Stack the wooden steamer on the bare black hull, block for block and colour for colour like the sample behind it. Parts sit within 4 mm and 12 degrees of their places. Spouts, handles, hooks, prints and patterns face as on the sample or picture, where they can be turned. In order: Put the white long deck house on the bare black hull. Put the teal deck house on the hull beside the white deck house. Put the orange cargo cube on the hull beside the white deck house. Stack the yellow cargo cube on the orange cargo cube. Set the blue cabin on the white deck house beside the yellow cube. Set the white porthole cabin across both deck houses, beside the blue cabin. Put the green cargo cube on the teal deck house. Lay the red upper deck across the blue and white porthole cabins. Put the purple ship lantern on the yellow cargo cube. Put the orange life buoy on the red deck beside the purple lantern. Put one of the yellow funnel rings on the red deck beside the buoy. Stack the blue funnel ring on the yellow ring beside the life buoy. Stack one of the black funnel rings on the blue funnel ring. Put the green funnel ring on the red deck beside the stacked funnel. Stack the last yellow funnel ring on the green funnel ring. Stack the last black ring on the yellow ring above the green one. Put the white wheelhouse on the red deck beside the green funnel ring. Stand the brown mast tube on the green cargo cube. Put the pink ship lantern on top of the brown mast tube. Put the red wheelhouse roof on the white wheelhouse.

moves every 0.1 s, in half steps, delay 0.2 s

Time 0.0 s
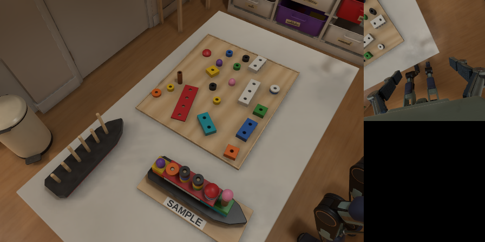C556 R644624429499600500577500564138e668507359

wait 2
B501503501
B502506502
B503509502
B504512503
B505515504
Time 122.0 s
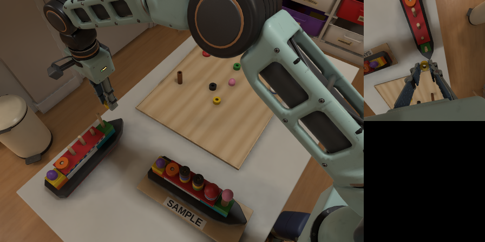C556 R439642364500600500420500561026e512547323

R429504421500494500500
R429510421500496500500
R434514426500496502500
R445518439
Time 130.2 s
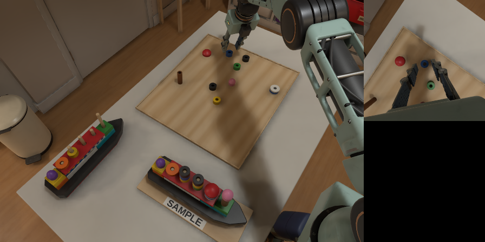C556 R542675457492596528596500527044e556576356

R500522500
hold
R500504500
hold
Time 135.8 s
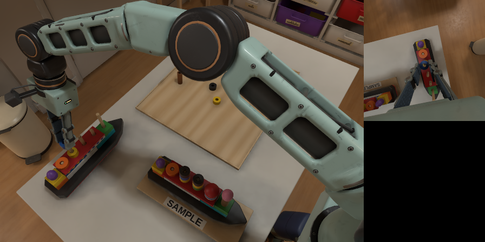C556 R416647338483595475418500557026e507558324

R500514502502500499500
R500518500
R500520500
R500526500
R500532500
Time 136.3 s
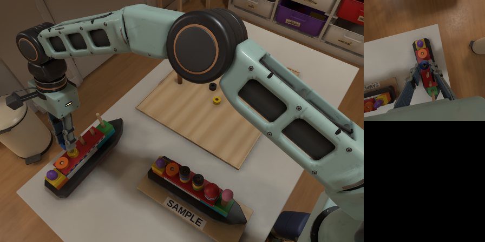C556 R416650338484596476418500557026e506560324

R498528500
R500520500
R500510500
hold
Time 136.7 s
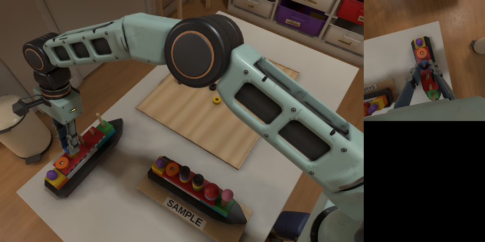C556 R416656338484596476418500557026e505563324

hold
R500502500500500500518
hold
hold
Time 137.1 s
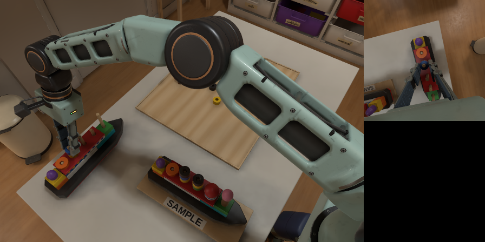C556 R416657338483596477418500557027e505563324

hold
R500492500
R500480500
R502462500
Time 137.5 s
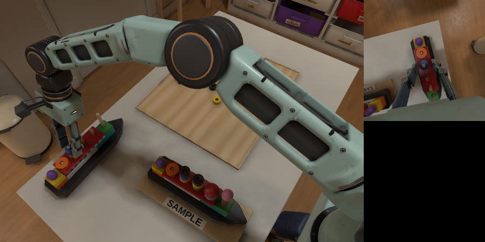C556 R416657338484596476418500557044e505562324

R503446503
R516444512
R536454528500502498500
R559470544502504499500
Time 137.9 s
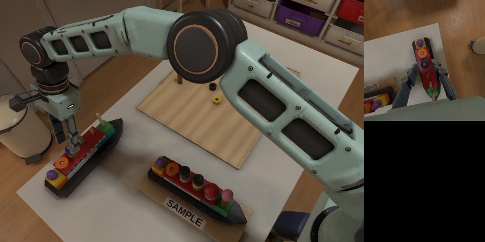C556 R417646339483596477418499557044e508556324

R577482554503506497500
R588490561505508495500
R588498561505508495500
R586500560505508495500
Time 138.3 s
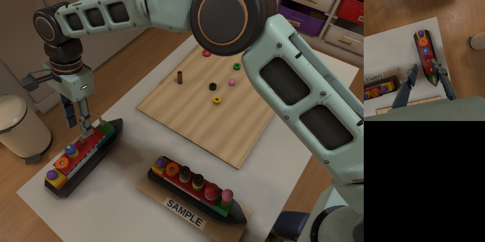C556 R431642349484597480420499560044e519546328

R580502559505508495500
R579508557506508493500
R583518558506510493500
R583524558505510495500
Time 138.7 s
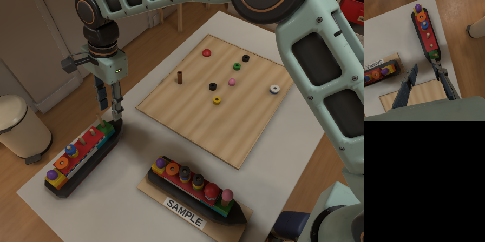C556 R449642362486598485424499565044e529539331

R586526560506508493500
R586526562506508493500
R584526562506510493500
R586526560504510493500
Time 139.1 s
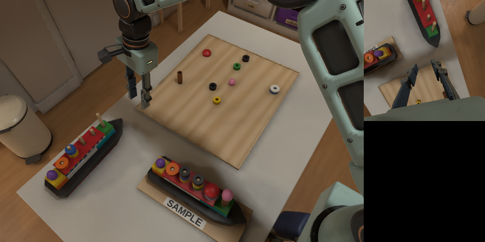C556 R468647375489599490428499570044e537538335

R585526558504508493500
R586526560506508493500
R584526560505510495500e534512521
R584526560505510495500e534516521
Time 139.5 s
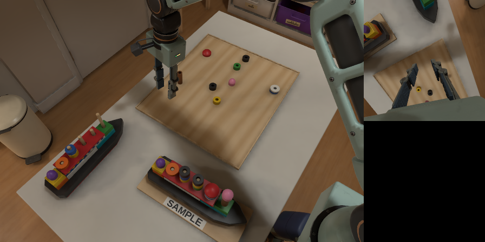C556 R487653389494600494434500575044e544539339

R584524560506510493500e528518519
R582526559506508493500
R584528560505506495500
R579534557503506497500
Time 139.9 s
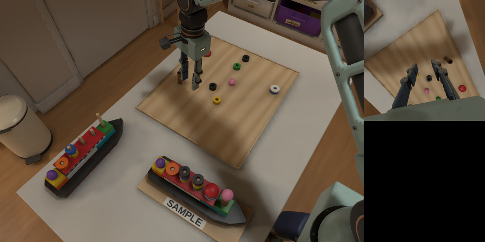C556 R505659402497600498440500580044e551544343

R561544544
R540546529
R521538514502500499500
R507522506
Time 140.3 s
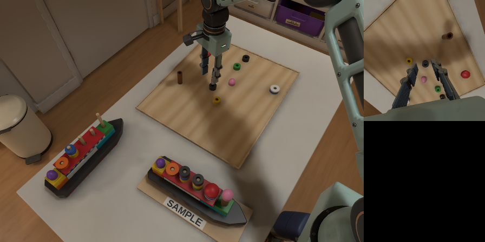C556 R521667413499600499442500582044e556551349

R500510500
hold
hold
hold
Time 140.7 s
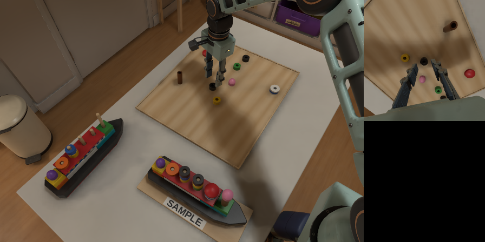C556 R522671415500600500442500582044e556553349

R500510498
R500522498
R499534498
R498536500
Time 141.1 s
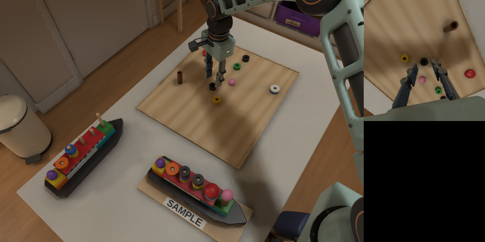C556 R522674414500600500442500582044e556554350

R500532500
R500520500
R500510498
R500502500
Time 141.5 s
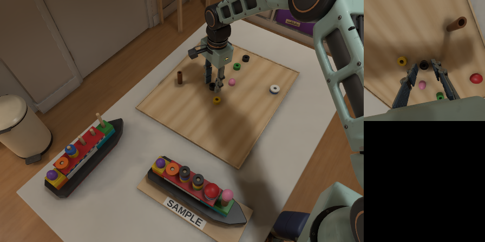C556 R522681414500600500442500582044e555558351

hold
hold
R500500500500500500469
hold
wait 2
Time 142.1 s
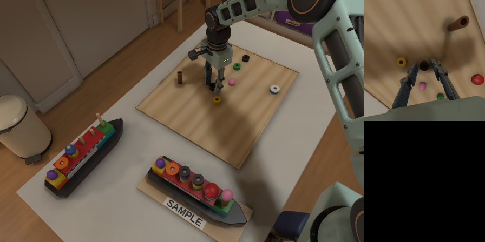C556 R522681414500600500442500582037e555559351

hold
hold
R500498500
R500486500
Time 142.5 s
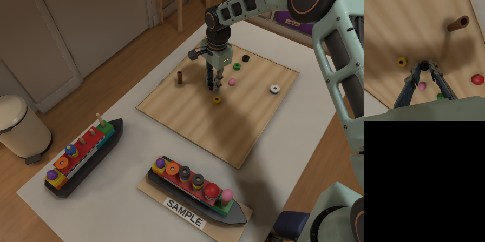C556 R522681414500600500442500582027e555559351

R499472498
R484456488
R467448475
R442450461500496498500
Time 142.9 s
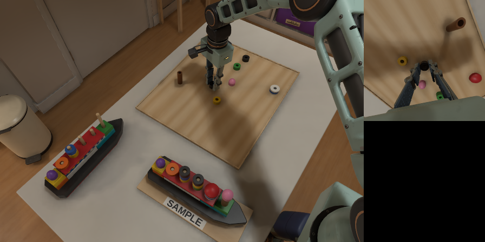C556 R521675413499600500442499582026e555554350

R425458446498494500500
R418466441498492500500
R416466440500490500500
R414466440500490500500
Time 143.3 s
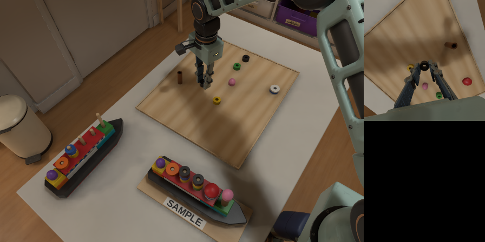C556 R508666404500600500440500580026e548545344

R414466440498492500500
R414468440498492500500
R418468441500490500500
R416466440500490502500
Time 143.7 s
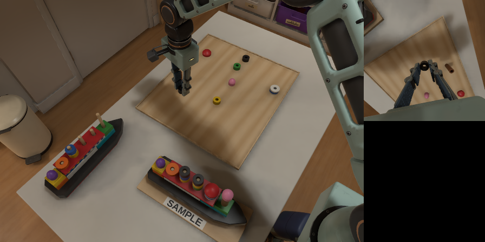C556 R487658389500600500434500575026e539540337

R414466440500490502500
R415468442500492500500
R416468440500492500500
R414466440500490500500
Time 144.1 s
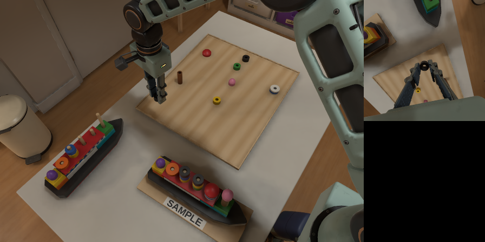C556 R468650375500600500428500570026e530538330

R416468440500490500500
R414474440498492500500
R412480439500492500500
R412490439500490502500
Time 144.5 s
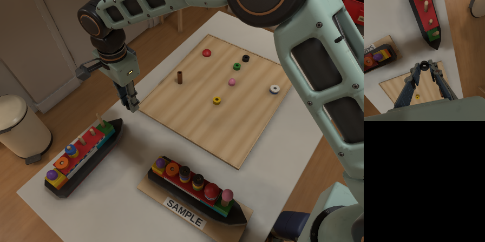C556 R452644363500600500424500565026e520539324

R413496437500490502500
R413504437500492500500
R413510437500492500500
R419516443
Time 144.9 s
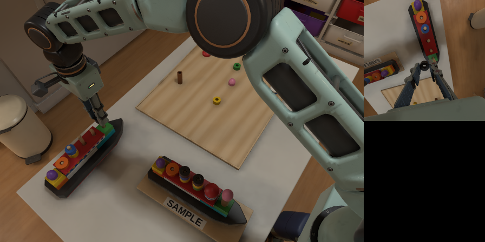C556 R433642350500600500420500560026e508547317

R435518453
R460522471
R479524486
R493516496500498502500
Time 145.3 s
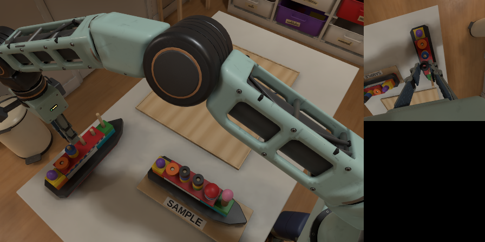C556 R417645338501600500418501557026e497559311

hold
hold
hold
R500508500
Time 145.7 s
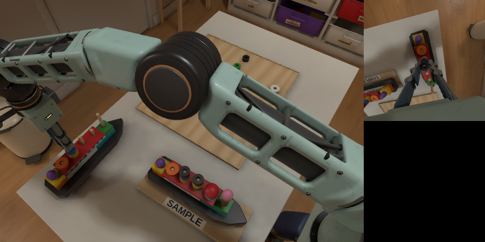C556 R415648337500600500418500557026e497560311

R500514500
R500518500
R500518500
R502518500
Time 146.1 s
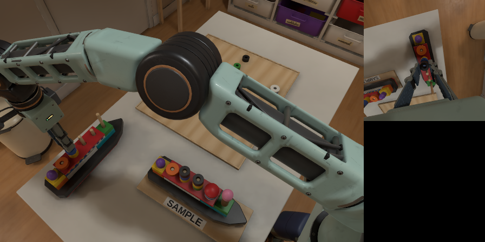C556 R415650337500600500418500557026e496561311

R500514500
R500510500
hold
hold
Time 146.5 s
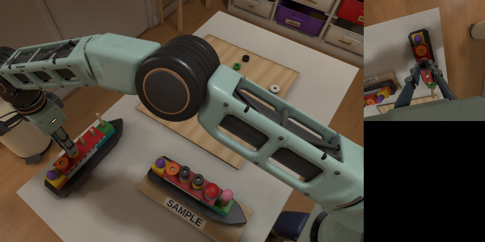C556 R415653337500600500418500557026e496562311

hold
R500500500500500500517
hold
hold
